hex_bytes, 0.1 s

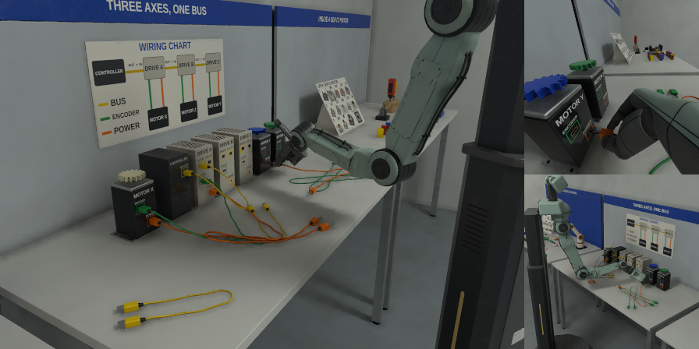R 66 474 1527, -55 75 37, 55 0 84, 3, tips 21 41 148, 21 73 150, 9 54 75, -13 52 67. Base. Camera 521, 0 32 95, 100 0 0

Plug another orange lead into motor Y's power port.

800800800800800800FFF800800800800800800800800800800800800800800800
